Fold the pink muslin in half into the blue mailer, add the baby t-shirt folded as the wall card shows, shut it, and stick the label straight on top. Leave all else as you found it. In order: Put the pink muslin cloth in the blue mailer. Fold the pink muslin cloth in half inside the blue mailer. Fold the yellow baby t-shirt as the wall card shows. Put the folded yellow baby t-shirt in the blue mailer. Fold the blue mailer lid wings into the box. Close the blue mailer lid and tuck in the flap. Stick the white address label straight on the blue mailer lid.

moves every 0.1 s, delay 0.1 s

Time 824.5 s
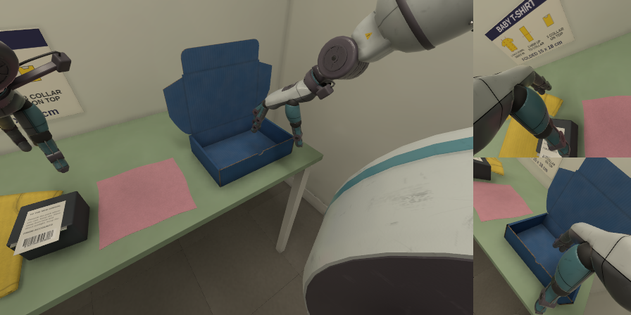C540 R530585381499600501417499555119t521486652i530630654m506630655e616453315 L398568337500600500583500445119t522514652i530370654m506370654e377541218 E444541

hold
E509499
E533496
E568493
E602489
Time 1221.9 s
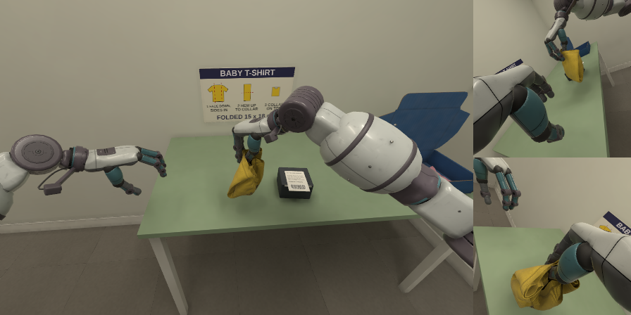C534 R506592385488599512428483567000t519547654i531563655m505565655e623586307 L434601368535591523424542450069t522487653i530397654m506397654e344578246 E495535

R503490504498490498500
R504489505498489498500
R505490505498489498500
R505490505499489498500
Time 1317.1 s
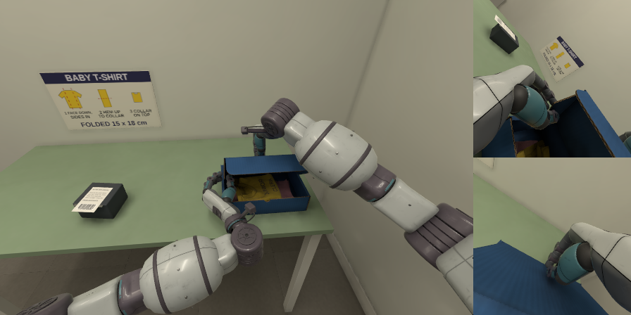C534 R522609417499600509491491599000t521550652i530565654m506563654e609592313 L490615388519500598598499481022t521460653i530418654m506418655e408625281 E495535

Li500499500m500500499
Li500502500m500502500
Lm500502500
Li500502500
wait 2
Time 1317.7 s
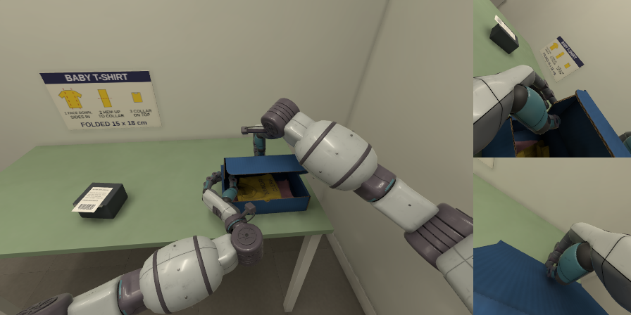C534 R522609417499600509491491599000t521550652i530565655m506563654e609592313 L490615388519500598598499481025t521464653i530419654m506419655e408625281 E495535

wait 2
L500500496
L501500491
L501500485
L501500481
L502500477e496503493
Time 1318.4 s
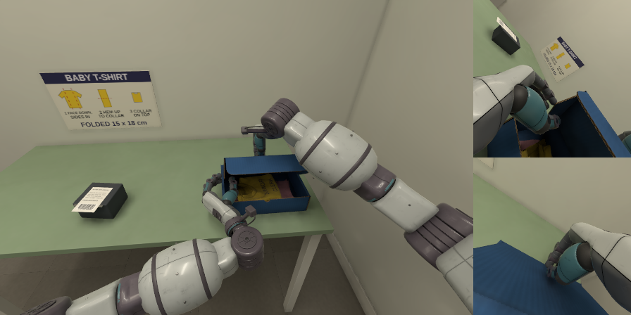C534 R522609417499600509491491599000t521550652i530565655m506563654e609592313 L490615384519500598598499481025t521464653i530419654m506419655e407627278 E495535

L503499475
Rt500501500 L502499474e498511485
L502500473500502500500e499517477
R499501499i500498500 L504499473500503500500
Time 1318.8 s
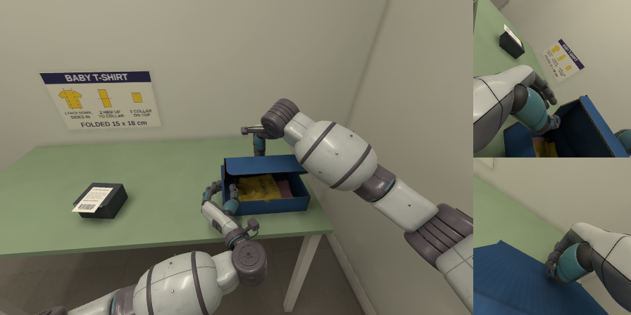C534 R522610417499600509491491599000t521550652i530565655m506563654e609592313 L491615373519500598598499481025t521464653i530419654m506419655e406631272 E495535

Rt501505498i500495498m500498499 L506499473501503500500
R500502498t501501500i500497499m500500499 L508499475501504500500
R500503498i500498499 L510499479501504500500
R500503497 L513497484500504500500e500501498
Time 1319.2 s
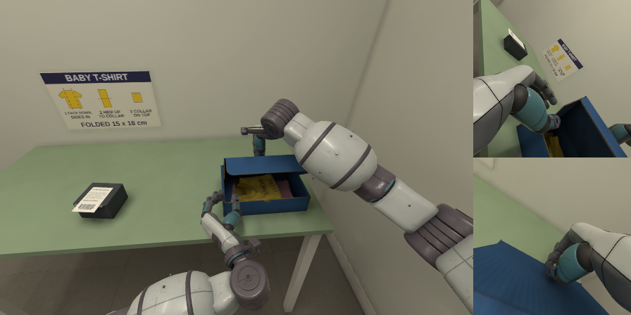C534 R522610416499600509491491599000t521551652i530565655m506563654e609592313 L494615362524500597597500476025t521464653i530419654m506419655e404634267 E495535

R500504497t501504498i500495498m500498500 L516496487500504500500e503500502
R501504496t501509496i499491497m501496499 L520494490500505500500e507501504
R501505495t501510496i499491496 L524493492500505500500e512503505
R501506494t501508497 L527492495500504500500e515502508
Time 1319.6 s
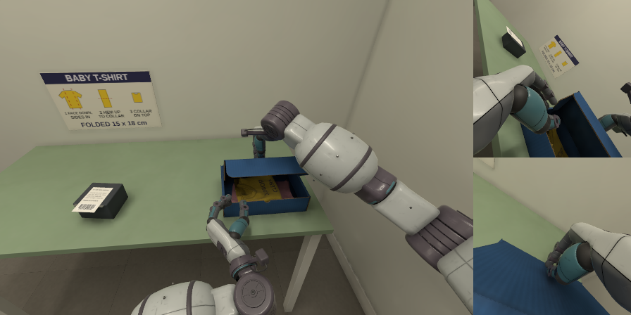C534 R522611415499600509491491599000t521553651i531565655m506563654e610593312 L501613357529500596596500471025t521464653i530419654m506419655e406634268 E495535

R501506494t501501499i500496498m500499499 L527492497501504501500
R501506495t500497501i500499500m499501500 L526493500500504500500
R501506495i500499500 L524494502500504500500
R501506495t500499500i500497499m500499500 L524493503500504500500e516499511
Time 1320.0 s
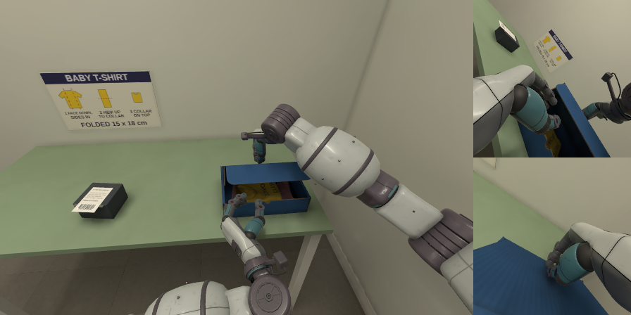C534 R522612413499600509491491599000t521552651i531566655m506563654e611594311 L513610356535500594594500465025t521464653i530419654m506419655e415635272 E495535

R501507496t501504498i500494498m501497499 L524494503500504500500e516498512
R501507497t501508497i500491497m501496499 L523494503500503500500e516498510
R501506497i499492497m500497498 L521496503500503500500e515499507
R501505497t501507497i499493497 L517497503e512499506
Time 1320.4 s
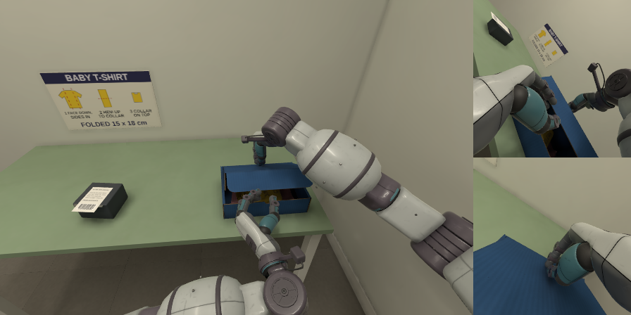C534 R522614411499600509491491599000t521553650i532564655m506562654e612595310 L523607357540500592592500460025t521464653i530419654m506419655e422635276 E495535

R500505498t500503498i499495498m500498499 L511498503500502500500
Rt499496501i499500500m500501501 L506498501
Rt499495501i500501500
Rt500500499i500498499m500499500 L500500500
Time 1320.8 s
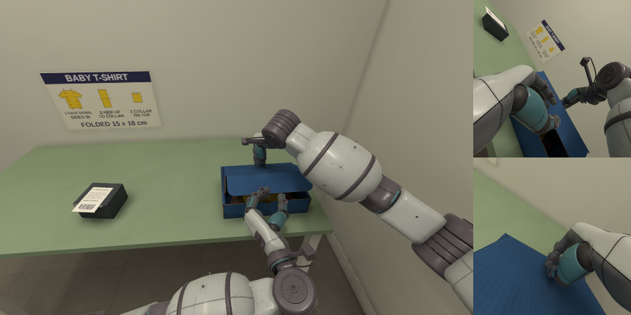C534 R523615411499600509491491599000t521552650i531565655m506563654e612595309 L527606358542500591591500458025t521464653i530419654m506419655e424635277 E495535

Rt501506497i500493497m500497498
hold
L500500501
Rt500499501i499499500m500501500 L502498503
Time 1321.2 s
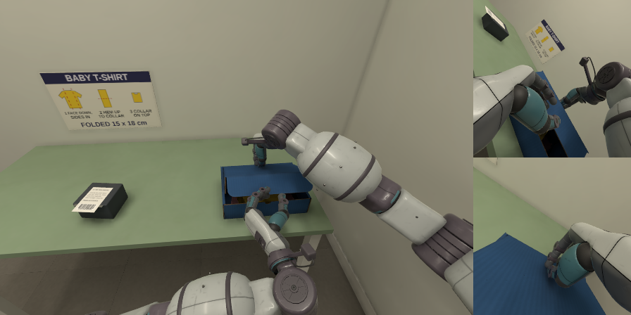C534 R523615410499600509491491599000t521553649i532564654m506562653e612595309 L527606358542500591591500458025t521464653i530419654m506419655e424635277 E495535

R500501500500499499500t499487503i500505502m500503502 L503497505
R501502500t499490503i500504502 L505496507
Ri500502501m500501501 L506496509
L506496509
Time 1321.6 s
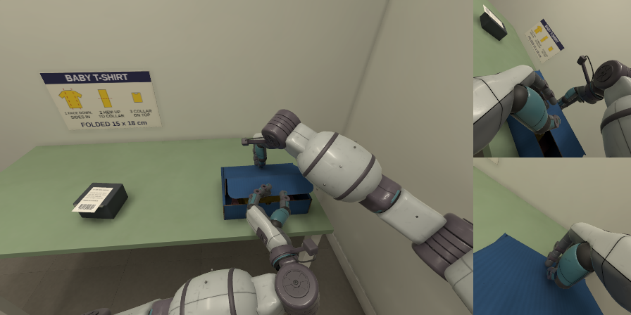C534 R523615411500600509490491599000t521548651i532568656m506564655e612595309 L529605361542500591591500458025t521464653i530419654m506419655e426634279 E495535

R500503500t500496502i499498500 L505498508
Ri499498499 L503502506
Rt500498502i499498499 L501506504
R500503499t500499501 L500510502e498500500
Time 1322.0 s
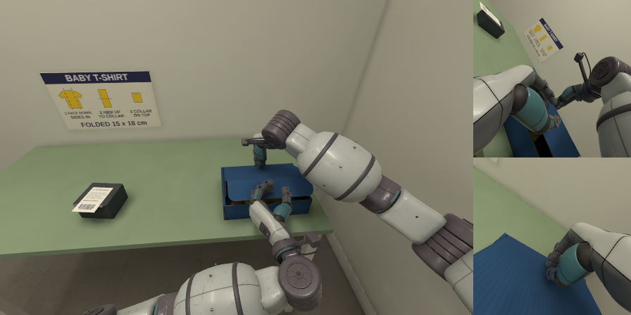C534 R523615411500600509490491599000t521547652i531566655m506564655e612595309 L531605364542500591591500458025t521464653i530419654m506419655e428634280 E495535

Rt500500501i500499500 L499513502
R500504500t500501501 L499513503
L500513504
R500503501t500502501 L500512506
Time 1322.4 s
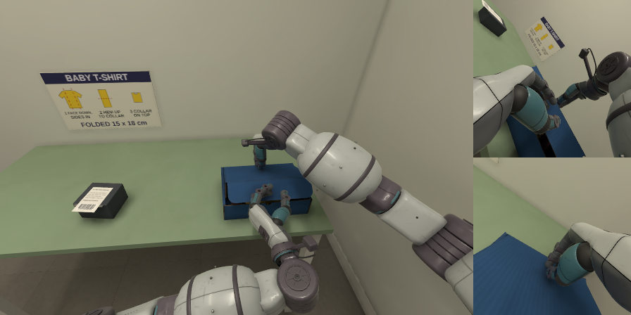C534 R523616410500600509490491599000t521549653i531565655m506564655e612595309 L530609364542500591591500458024t521464653i530419654m506420654e427634279 E495535

R500503500t501501500i499497499 L500511507
Rt501506498i499494498m500498499 L499510508
R500502500t502511496i499490496m501496498 L499510508m499498500e499498502
Rt502509497i499492497 L499508508
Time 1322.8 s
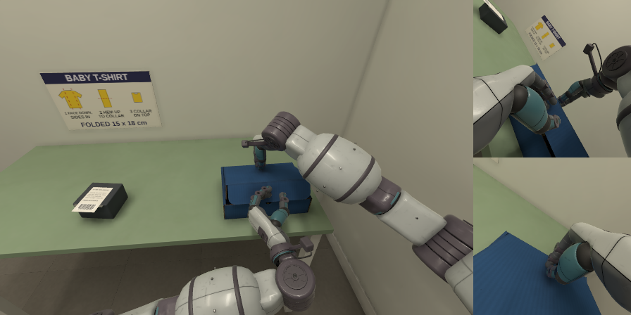C534 R523617410500600509490491599000t521551652i530564655m506563654e612596309 L530614367542500591591500458024t521464653i530419654m506421654e427635278 E495535

Rt501501500i500498499m500501500 L499506508m499497501
Rt501500499m500501500 L500505507
Ri500498499 L500504505
Ri500498499 L500502503m500497502
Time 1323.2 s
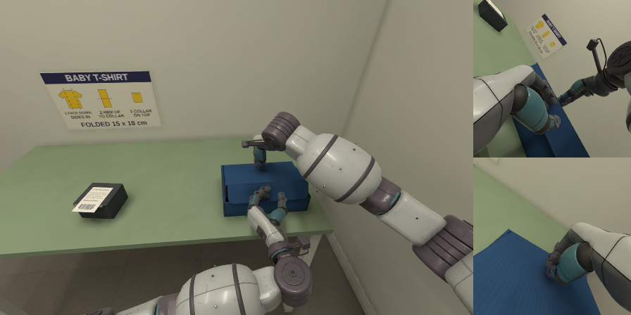C534 R523617410500600509490491599000t521550652i530564655m506563654e612596309 L530616370542500591591500458024t521464653i530419654m505420654e427634279 E495535

Rt501501500 L500501502
Lm500497501
hold
hold
hold
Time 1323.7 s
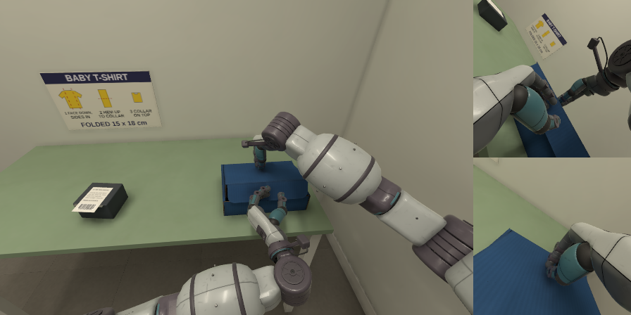C534 R523617410500600509490491599000t521550652i530565655m506563654e612596309 L530616370542500591591500458025t521464653i530419654m506419654e427634279 E495535

R499500505
R499499510
R499499517500500501500 L500500501m500498501
R499500522
R499503525 L500499501
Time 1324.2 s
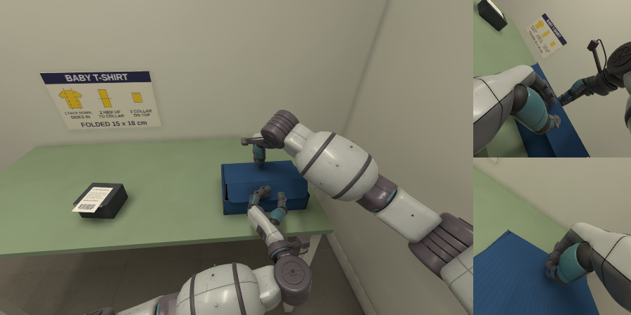C534 R522616415499600508490492599000t521550652i530565654m506563654e609595311 L530616370542500591591500458025t521464653i530419654m506418655e427634279 E495535

R498506526 L500499500m500499500
R498510524e487497509 L500498500
R499511521e489497507 Lm501500500
R499510515 L500498501
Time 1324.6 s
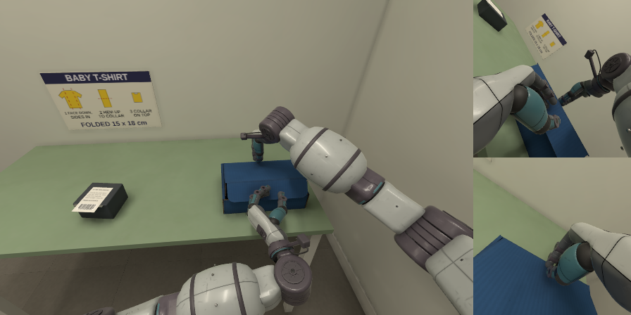C534 R521619425499600508490492599000t521550652i530565654m506563654e603594315 L530616370542500591591500458025t521464653i530419654m506418655e427634279 E495535

R500508510
R500506505 Lm499500500
hold
L500500500m499501500
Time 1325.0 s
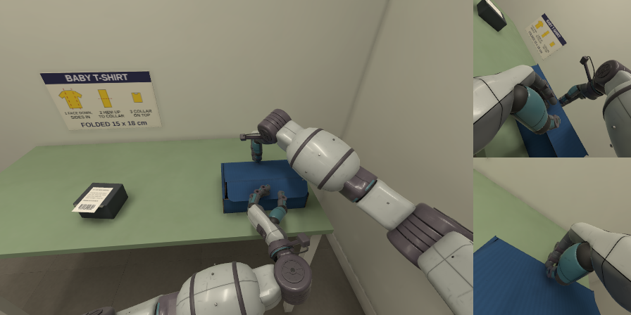C534 R521622429499600508490492599000t521550652i530565654m506563654e602594316 L530615370542500591591500458025t521464653i530419654m506418655e427634279 E495535

Rt501503499i500496499m500499500
Rt501508498i499493498m500497499
R500502500t502511496i499491496m500496498
R500503500t501505498i500496498m500499499
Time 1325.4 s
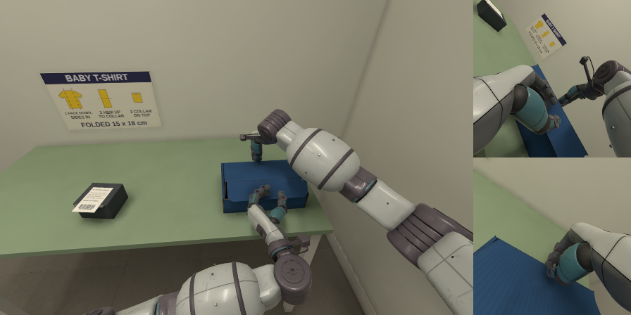C534 R521622429499600509490491599000t521551652i530564655m506562654e602594315 L530615370542500591591500458025t521464653i530419654m506419655e427634279 E495535

R500504500t501499500i500499500m500501501
R500505500i500499500m500501501
R500506500t501501500i500497499
R500507500t501506498i500493497m500497498
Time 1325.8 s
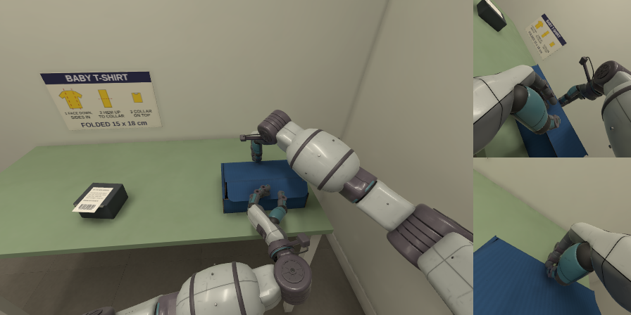C534 R521622429499600509490491599000t521551651i530565655m506563654e602595315 L530615370542500591591500458025t521464653i530419654m506419655e427634279 E495535

R500509500t502509497i499491497m500496498 Lm500500499
R500501501i499492497
hold
Rt501507497i500493497
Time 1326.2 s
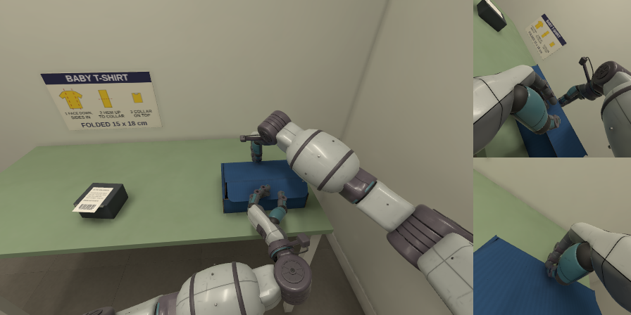C534 R521623429499600509490491599000t520553651i531564655m506562654e602595316 L530615370542500591591500458024t521464653i530419654m506420654e427634279 E495535

Lm500499501
hold
Rt501507497 Lm500499501
Rt501505497i499496498m500498499
R500500502t500498500i500501500m500501500
R500500506500501500500t500496501i500502501 Lm500498501
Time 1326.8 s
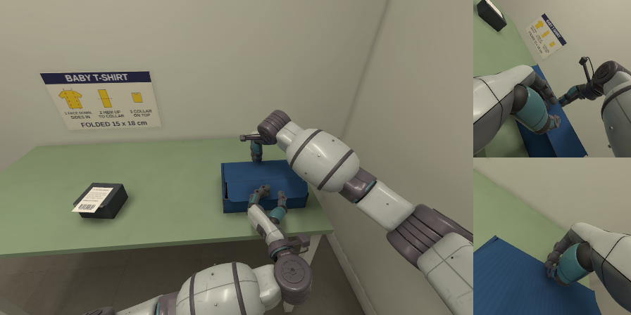C534 R521623429499600509490491599000t520552650i531564654m506562653e602595315 L530615370542500591591500458024t521464653i530419654m506420654e427634279 E495535

R499501508
R499502508t500499500
R500503505t500505498i499495498m500499499
Rt501511497i499492497m500497499
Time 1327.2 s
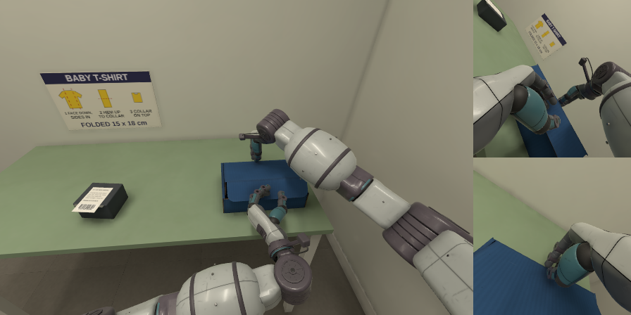C534 R521623432499600509491491599000t520549651i532566655m506563654e600594316 L530615370542500591591500458025t521464653i530419654m506419655e427634279 E495535

Ri499492497
R500500500t501505499i499496499m500499500
Rt500497501i500501500m500501500
R500502501 Lm500499500
R500505501
